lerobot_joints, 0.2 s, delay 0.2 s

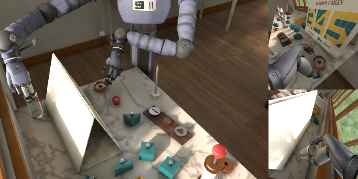R joints 71 49 -56 51 90 -66 -39, 679 -432 147, 0 0 -100, 85 53 0, 43, tips 15 17 124, 24 75 125, 6 75 125, -10 41 58, -21 40 53. L joints 52 -1 -90 104 2 -93 127, 431 -176 58, 23 -50 -84, -94 -35 -4, 81, tips 15 1 124, 23 -94 125, 6 -95 125, -10 -40 66, -21 -39 59. Torso joints 738. Base. Camera 1362 23 787, -76 -5 -65, -6 100 0
{"right_j1.pos": 70.8, "right_j2.pos": 49.1, "right_j3.pos": -55.8, "right_j4.pos": 51.0, "right_j5.pos": 90.1, "right_j6.pos": -66.5, "right_j7.pos": -38.8, "right_grip.pos": 45, "right_thumb_x.pos": 15.0, "right_thumb_y.pos": 16.5, "right_thumb_z.pos": 124.2, "right_index_x.pos": 24.1, "right_index_y.pos": 74.8, "right_index_z.pos": 125.1, "right_middle_x.pos": 6.2, "right_middle_y.pos": 74.8, "right_middle_z.pos": 125.0, "right_ring_x.pos": -9.8, "right_ring_y.pos": 40.9, "right_ring_z.pos": 58.0, "right_little_x.pos": -21.4, "right_little_y.pos": 40.3, "right_little_z.pos": 52.5, "left_j1.pos": 51.6, "left_j2.pos": -0.6, "left_j3.pos": -89.9, "left_j4.pos": 103.6, "left_j5.pos": 2.3, "left_j6.pos": -93.4, "left_j7.pos": 126.7, "left_grip.pos": 84, "left_thumb_x.pos": 15.1, "left_thumb_y.pos": 1.0, "left_thumb_z.pos": 124.5, "left_index_x.pos": 23.5, "left_index_y.pos": -94.4, "left_index_z.pos": 125.3, "left_middle_x.pos": 6.0, "left_middle_y.pos": -95.0, "left_middle_z.pos": 124.8, "left_ring_x.pos": -9.5, "left_ring_y.pos": -40.4, "left_ring_z.pos": 65.6, "left_little_x.pos": -21.3, "left_little_y.pos": -38.7, "left_little_z.pos": 59.2, "t1.pos": 738.4, "forward.pos": 0.0, "left.pos": 0.0, "turn_left.pos": 0.0}

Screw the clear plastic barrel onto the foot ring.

{"right_j1.pos": 78.0, "right_j2.pos": 52.8, "right_j3.pos": -55.0, "right_j4.pos": 61.3, "right_j5.pos": 88.0, "right_j6.pos": -75.2, "right_j7.pos": -28.5, "right_grip.pos": 30, "right_thumb_x.pos": 16.3, "right_thumb_y.pos": 37.4, "right_thumb_z.pos": 120.1, "right_index_x.pos": 22.8, "right_index_y.pos": 64.5, "right_index_z.pos": 123.3, "right_middle_x.pos": 6.1, "right_middle_y.pos": 64.2, "right_middle_z.pos": 122.1, "right_ring_x.pos": -9.8, "right_ring_y.pos": 41.9, "right_ring_z.pos": 56.0, "right_little_x.pos": -21.1, "right_little_y.pos": 40.4, "right_little_z.pos": 52.3, "left_j1.pos": 43.3, "left_j2.pos": -1.8, "left_j3.pos": -93.3, "left_j4.pos": 95.5, "left_j5.pos": -16.0, "left_j6.pos": -86.5, "left_j7.pos": 143.5, "left_grip.pos": 84, "left_thumb_x.pos": 15.1, "left_thumb_y.pos": 0.5, "left_thumb_z.pos": 123.9, "left_index_x.pos": 23.5, "left_index_y.pos": -94.7, "left_index_z.pos": 125.2, "left_middle_x.pos": 6.0, "left_middle_y.pos": -94.8, "left_middle_z.pos": 124.8, "left_ring_x.pos": -9.5, "left_ring_y.pos": -40.4, "left_ring_z.pos": 65.7, "left_little_x.pos": -21.1, "left_little_y.pos": -38.8, "left_little_z.pos": 58.8, "t1.pos": 738.3, "forward.pos": 0.0, "left.pos": 0.0, "turn_left.pos": 0.0}
